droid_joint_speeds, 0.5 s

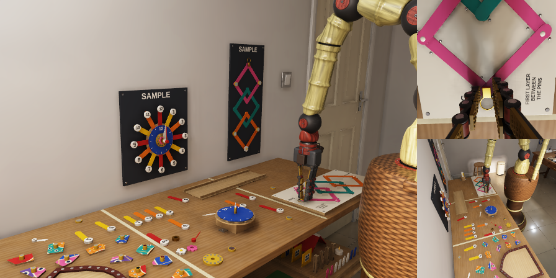R joints -1 17 47 104 0 11 -94, 445 8 37, 1 0 -100, -100 -10 -1, 20. Torso joints 267. Base. Camera -344 1097 527, 77 -60 -21, -62 -79 1

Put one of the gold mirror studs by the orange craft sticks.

[-0.32, -0.13, -0.01, 0.10, -0.04, 0.05, 1.02, 0.68, 0.000, 0.000, 0.000, 0.000]
